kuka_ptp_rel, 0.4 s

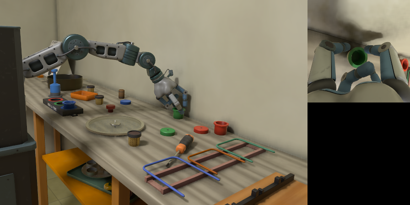R joints 53 53 56 50 7 37 94, -70 -769 46, -27 -53 -81, -89 45 0, 68, tips 0 -43 157, 33 0 157, 0 44 157, 24 0 98. Torso joints 536. Base. Camera -947 62 370, 76 -60 -24, -61 -79 4

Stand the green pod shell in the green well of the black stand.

GRIP(38.8)
SET_thumb({thumb_x 0.0, thumb_y 8.3, thumb_z 1.1})
SET_middle({middle_x 0.0, middle_y -11.0, middle_z 0.7})
